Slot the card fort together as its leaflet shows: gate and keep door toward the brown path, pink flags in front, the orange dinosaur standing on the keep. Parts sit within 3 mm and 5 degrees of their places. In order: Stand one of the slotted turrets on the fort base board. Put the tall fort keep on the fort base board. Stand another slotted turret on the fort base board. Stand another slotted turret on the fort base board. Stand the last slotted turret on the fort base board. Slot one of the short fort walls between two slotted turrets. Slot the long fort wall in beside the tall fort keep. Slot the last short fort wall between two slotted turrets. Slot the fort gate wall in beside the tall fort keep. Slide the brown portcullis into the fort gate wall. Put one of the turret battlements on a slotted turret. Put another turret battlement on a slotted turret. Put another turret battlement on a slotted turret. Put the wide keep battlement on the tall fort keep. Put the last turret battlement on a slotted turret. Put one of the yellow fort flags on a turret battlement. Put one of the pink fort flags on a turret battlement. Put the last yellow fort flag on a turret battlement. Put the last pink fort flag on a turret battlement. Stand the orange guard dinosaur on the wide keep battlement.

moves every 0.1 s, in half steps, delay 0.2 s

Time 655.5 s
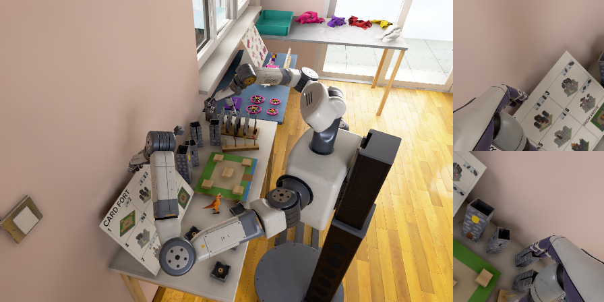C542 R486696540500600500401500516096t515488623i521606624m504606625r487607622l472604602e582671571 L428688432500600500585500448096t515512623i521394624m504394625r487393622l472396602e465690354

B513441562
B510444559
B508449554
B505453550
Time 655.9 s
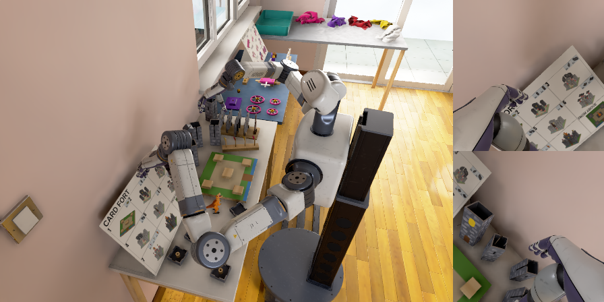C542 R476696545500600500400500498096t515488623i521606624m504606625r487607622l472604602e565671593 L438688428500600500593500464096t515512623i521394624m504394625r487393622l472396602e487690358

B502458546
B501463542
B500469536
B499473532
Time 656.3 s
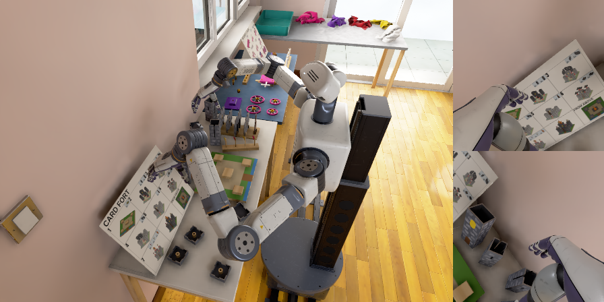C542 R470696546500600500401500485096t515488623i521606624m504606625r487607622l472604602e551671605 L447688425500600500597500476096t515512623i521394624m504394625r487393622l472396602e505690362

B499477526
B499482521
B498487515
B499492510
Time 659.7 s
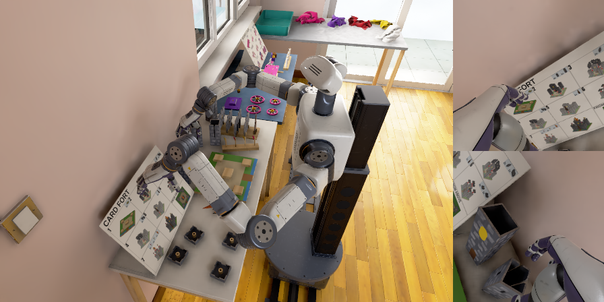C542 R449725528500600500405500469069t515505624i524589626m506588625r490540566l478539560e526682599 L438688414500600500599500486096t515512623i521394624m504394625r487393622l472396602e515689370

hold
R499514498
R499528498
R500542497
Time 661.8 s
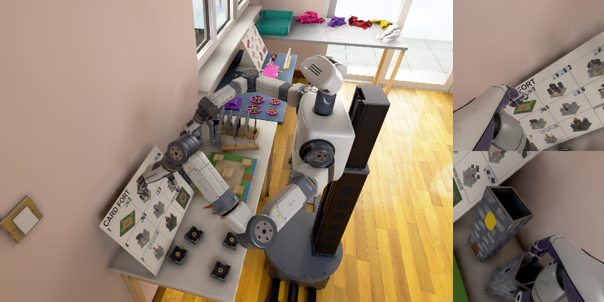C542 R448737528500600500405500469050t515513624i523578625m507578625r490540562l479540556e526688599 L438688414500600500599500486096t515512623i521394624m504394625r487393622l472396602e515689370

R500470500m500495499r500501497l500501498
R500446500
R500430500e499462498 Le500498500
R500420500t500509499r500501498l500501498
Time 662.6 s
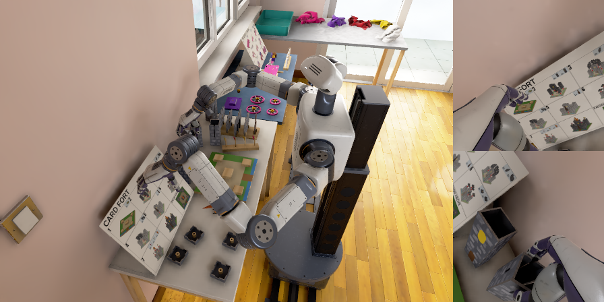C542 R448718528500600500405500469050t515513624i523578625m507577625r490542556l478542551e526679598 L438688414500600500599500486096t515512623i521394624m504394625r487393622l472396602e515689370

R500418500e495460488
R500418500e497456487
R499418498e498454486
R503420495500502500500
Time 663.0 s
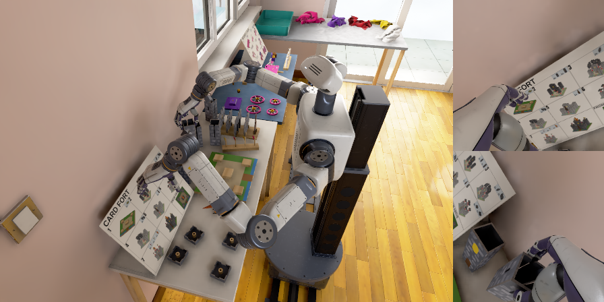C542 R448702528500600500405500469050t515513624i523578625m507577625r490543555l478542551e525671597 L438688414500600500599500486096t515512623i521394624m504394625r487393622l472396602e515689370

R514426488500504500500
R532446470500510500500
R555478448500516500500
R572512431500522500500
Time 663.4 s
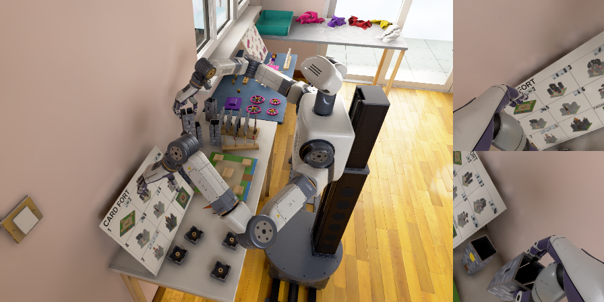C542 R450687527500600500404500470050t515513624i523578625m507577625r490543555l478542551e525664594 L438688414500600500599500486096t515512623i521394624m504394625r487393622l472396602e515689370

R578532425500524500500
R581538426502524499500e485482473
R581540426500524497500e480480464
R581540426499524498500e475480453
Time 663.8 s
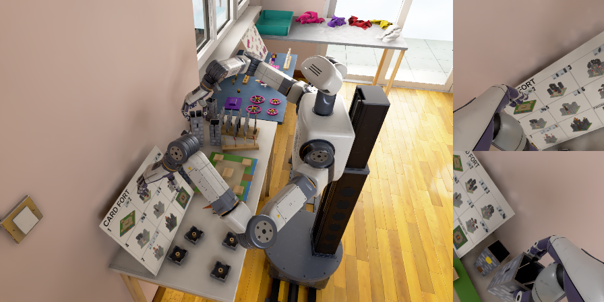C542 R464689514499600500401499485050t515513624i523578625m507577625r490543555l478542551e523661590 L438688414500600500599500486096t515512623i521394624m504394625r487393622l472396602e515689370

R581542423500524500500e469484439
R580540424500524500500e467484431
R580540424502524499500e465484419
R580540424500524497500e468482409
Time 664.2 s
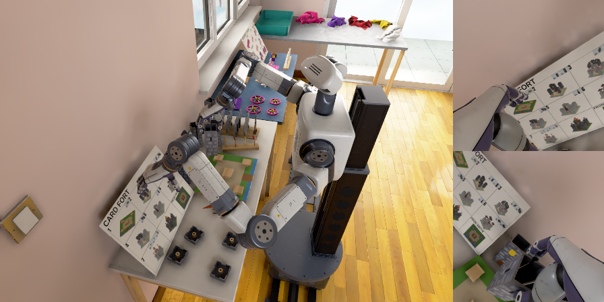C542 R480697499499600500400499501050t515513624i523578625m507577625r490543555l478542551e518657579 L438688414500600500599500486096t515512623i521394624m504394625r487393622l472396602e515689370

R581540423499524498500e475470400
R577546430500522500500e484464398
R569558436500520500500e487476398
R554572452502516499500e493482414
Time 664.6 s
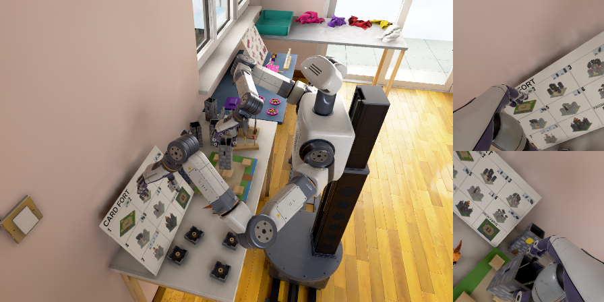C542 R496705484500600500401500517050t515513624i523578625m507577625r490543555l478542551e513652561 L438688414500600500599500486096t515512623i521394624m504394625r487393622l472396602e515689370

R532582470e492500436
R515578487499504498500e490514464
R505562496
R500540500
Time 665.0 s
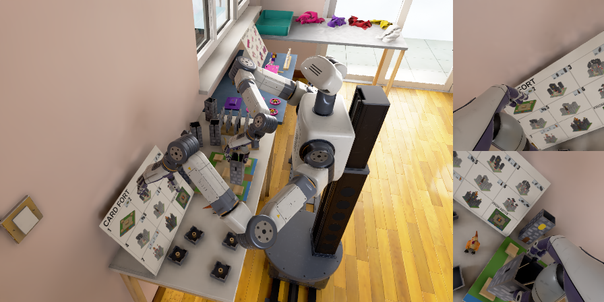C542 R505719476500600501403500526050t515513624i523578625m507577625r490543555l478542551e511651547 L438688414500600500599500486096t515512623i521394624m504394625r487393622l472396602e515689370

hold
R500504500
hold
hold
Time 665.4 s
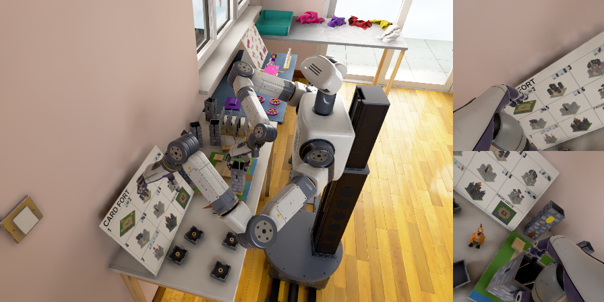C542 R505726476500600500404501526050t515513624i523578625m507577625r490543555l478542551e510654546 L438688414500600500599500486096t515512623i521394624m504394625r487393622l472396602e515689370

R500502500
R500506500
R500510500498498501500
R498510501
R500510503
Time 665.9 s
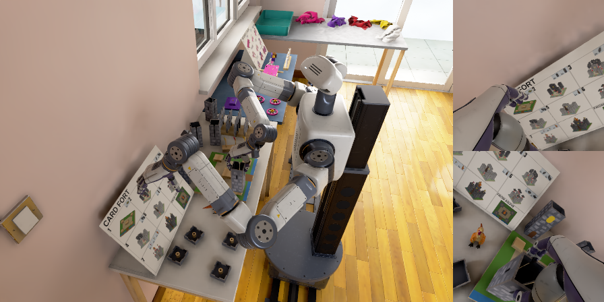C542 R505727476500600499403500526050t515513624i523578625m507577625r490543555l478542551e510654546 L438688414500600500599500486096t515512623i521394624m504394625r487393622l472396602e515689370

R501512502
R500512500
R499512498t499509499i501496499
R500510500
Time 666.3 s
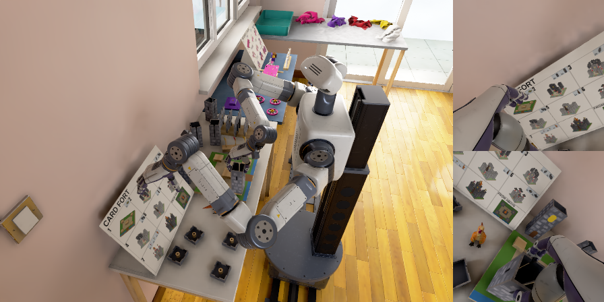C542 R505729476500600499403500525050t515513624i523578625m507577625r490543555l478542551e509656546 L438688414500600500599500486096t515512623i521394624m504394625r487393622l472396602e515689370

R500510500
R500510500
R500512500e494518502
R500510500e494520502
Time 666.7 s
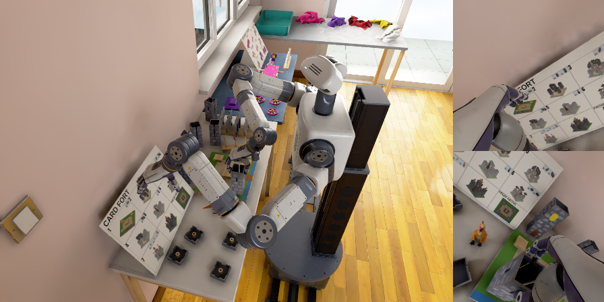C542 R505731476500600499403500526050t515513624i524577625m507577625r490543555l478542551e509657546 L438688414500600500599500486096t515512623i521394624m504394625r487393622l472396602e515689370

Re496516501
hold
hold
hold
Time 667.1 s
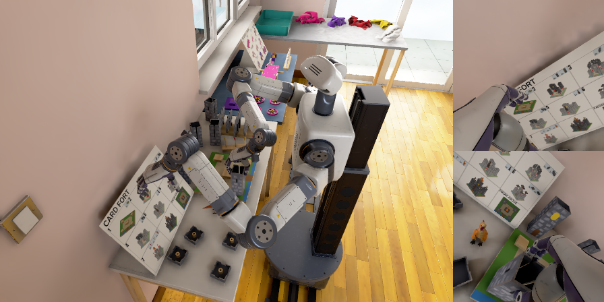C542 R505732476500600499403500526050t515513624i524577625m507577625r490543555l478542551e508660546 L438688414500600500599500486096t515512623i521394624m504394625r487393622l472396602e515689370

Rt500505500i500498500m500498500
Rt500500501i500500501m500499500
Rt500498500i500502500m500502500
Rt500496500i500504500m500504500
Rt500493500i500509500m500510500r500499502l500499501
Rt500495500m500508500r501496503l501498505
Rt500498500i499505500r500499505l500499503
Ri499501500r500499504l501499505
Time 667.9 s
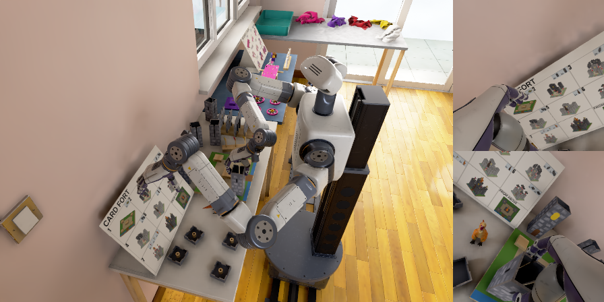C542 R505733476500600499403500525064t515506625i525585626m507585625r490542557l478541552e508660546 L438688414500600500599500486096t515512623i521394624m504394625r487393622l472396602e515689370

Rr500501505l501499504
hold
Rr500500503l500500502
hold
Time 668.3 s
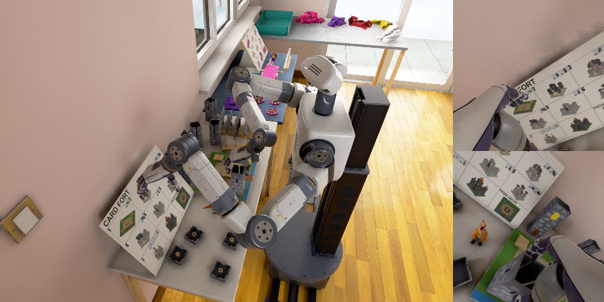C542 R505733476500600499403500525067t515506624i524587626m507587625r490541563l479539558e508660546 L438688414500600500599500486096t515512623i521394624m504394625r487393622l472396602e515689370

Rr500500502l500500501
Rr500500501
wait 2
Lr500502500
Li501500500m501500500r500520501l501508504
Li502500500r501551487l503537506
Li502500500m502500500r502561457l507561486
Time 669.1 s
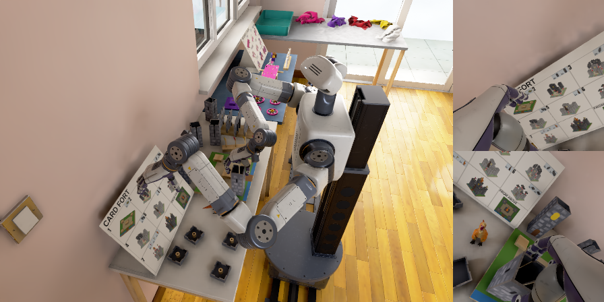C542 R505733476500600499403500525067t515506624i524587626m507587625r490541566l478539559e508660546 L438688414500600500599500486096t515512623i521394624m504394625r488395622l472396602e515689370

Lr502539448l506551460
Lr502513465l504524457
Lr501501488l500503476
Ll500500492
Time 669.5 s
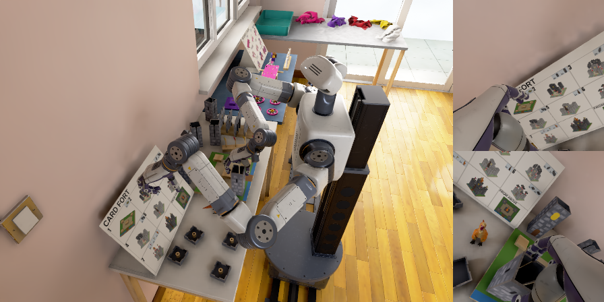C542 R505733476500600499403500525067t515506624i524587626m507587625r490541566l478539559e508660546 L438688414500600500599500486096t515512623i523394624m506394625r490460575l479461578e515689370

R500496500 L500500503t500495501i500507501m500506500r500499496l500499495
R500480500 L501502520t500488501i500515501m500512500
R500458500 L502506543t500486501i501514501m500512500
R500434503 L504510573t500489500i501504500m500511500
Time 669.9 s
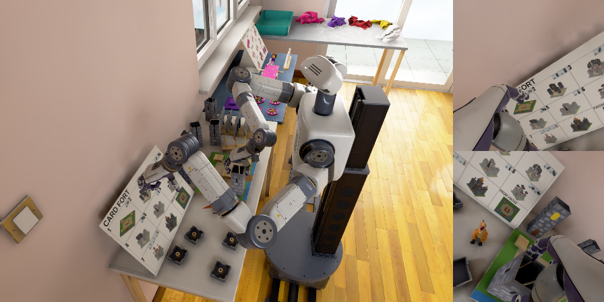C542 R505732476500600499403500525067t515506624i524587626m507587625r490541566l478539559e508659546 L438688415500600500599500486095t515509624i523400625m506398625r490460567l479461561e514689370

R499420508t500499500i500502500m500502500 L505512595500498500500t500495500i500503500m500505500
R493418529e522454544 L507512610t500497500i500501500m500501500
R490426553 L506512615t500489500i499506500m500504500r500500498l500500498
R486448583 L505514617t500496500i500501500m500502500r499500500l500500499
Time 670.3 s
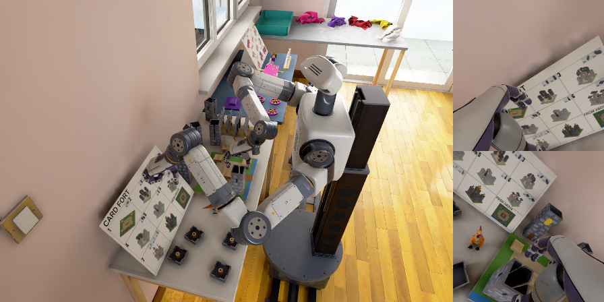C542 R505719477500600499403500525068t515505624i524588626m507588625r490541566l478539559e511652551 L439690429500600500599500487071t515496624i524410626m506410625r490460566l479461560e508690378

R483468604 L505514620500498500500t500502500m500501500r500500501e455494570
R481484616 L506514618
R481488613 L506514615t500504500l501500501
R481490613 L508514617
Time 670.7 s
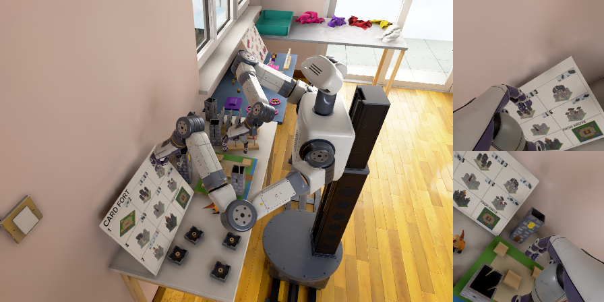C542 R502710493500600499403500525069t515505625i524589626m507589625r490541566l478539559e518650573 L440693452500600500599500488066t515493624i524412626m506412625r490460566l478461559e499690391

R481490613e570518616 L506514615
R481490613502500499500 L506514615500498500500
R482488615 L506516615
R481488613 L508520614
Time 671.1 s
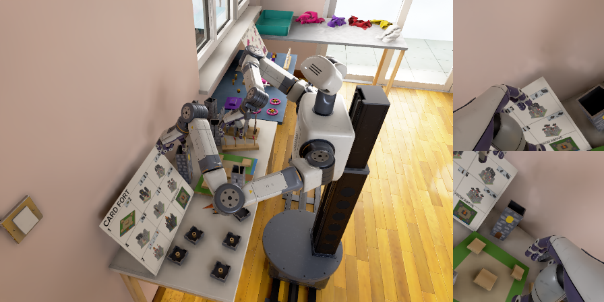C542 R498708516500600499403500525069t515505625i524589626m507589625r490541566l478539559e531654596 L441696475500600500599500488068t515495624i524411626m506412625r490460566l479461560e492690408

R481488616 L505532608
R479488615e596534576 L504550585e494514561
R481488616e596534563 L503566556500498500500e499526533
R481488613e591534551 L502566524
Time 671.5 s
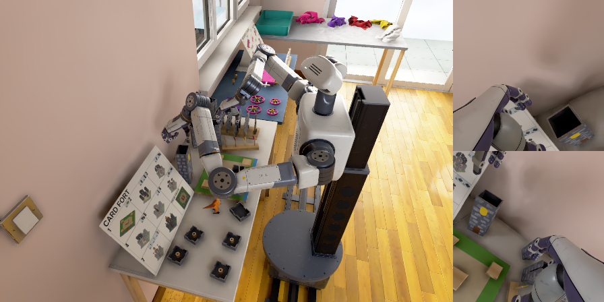C542 R495705538500600499403501525069t515505625i524589626m507589625r490541566l478539559e548661613 L442701497500600500599500489068t515495624i524411626m506411625r490460566l479461560e489690424

R481488611e582538541 L501552507
R480488612e578532533 L500528500
R482488612
R483488609 L500500500
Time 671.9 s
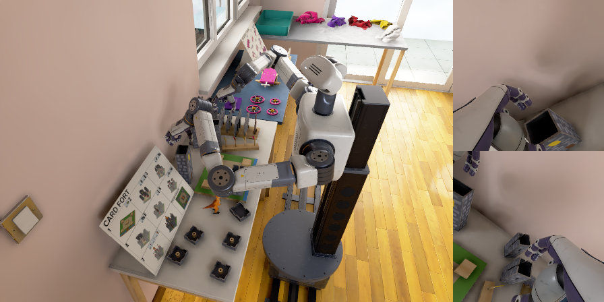C542 R491703560500600499403501525069t515505625i524589626m507589625r490541566l478539559e565668622 L443712502500600500599500490068t515495624i524411626m506411625r490460566l479461560e490696425

R483490601
R485494578
R490496553
R496498527
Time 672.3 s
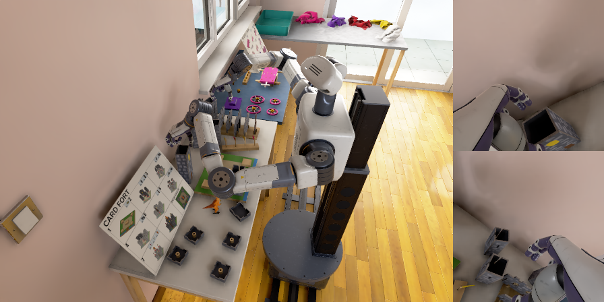C542 R487701581500600499403501525069t515505625i524589626m507589625r490541566l478539559e575673625 L443713502500600500599500490068t515495624i524411626m506411625r490460566l479461560e490696425

hold
hold
R499500498
hold
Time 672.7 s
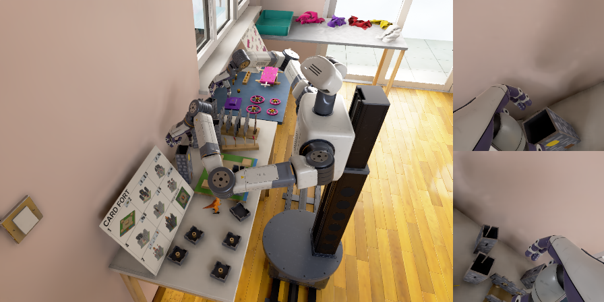C542 R486700586500600499403500525069t515505625i524589626m507589625r490541566l478539559e577674626 L443713502500600500599500490068t515495624i524411626m506411625r490460566l479461560e490696425

hold
L500514500
L500528497
R500500500 L500542497
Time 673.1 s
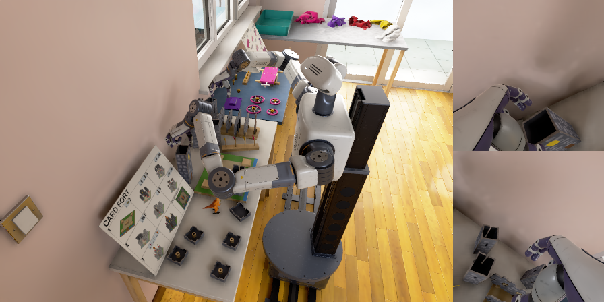C542 R486700586500600499403500525069t515505625i524589626m507589625r490541566l478539559e577674626 L443713502500600500599500490068t515495624i524411626m506411625r490460566l479461560e490696425

L500544497t500495500i500504500m500505500
L500540500
L500530500t500495500i500504500m500505500
L500520500t500496500i500504500m500505500
